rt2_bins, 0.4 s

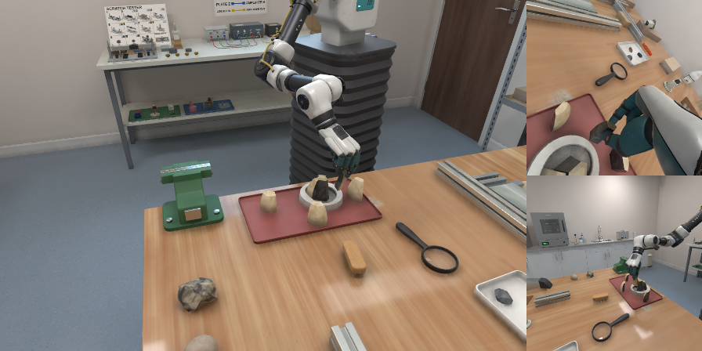R 475 -429 132, 1 0 -100, 97 26 1, 4, tips 16 34 124, 16 60 125, 6 45 63, -10 42 56, -22 42 50. Base. Camera 1084 -1055 660, -72 44 -54, 52 85 -2

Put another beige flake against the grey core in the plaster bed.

0 123 129 104 128 130 140 255 128 128 128 128 128 128 128 128 128 128 128 128 128 128 128 128 128 128
